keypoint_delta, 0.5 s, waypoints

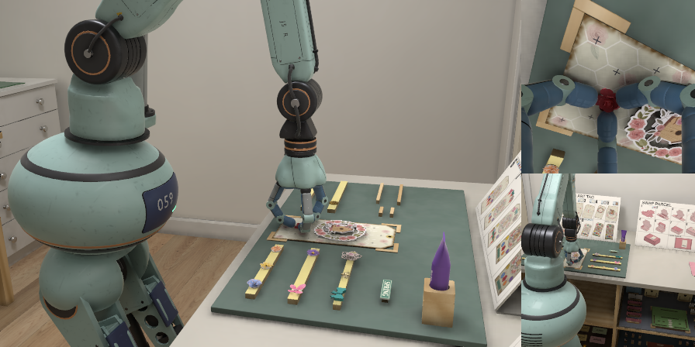R 68 431 1017, 1 100 0, 94 -1 -34, 18, tips 0 -19 132, 15 8 131, -15 7 131. Base. Camera 446, -1 30 95, 100 2 0

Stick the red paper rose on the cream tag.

R500487500496501501505501498t500498500i502502500m498501500 B500500500
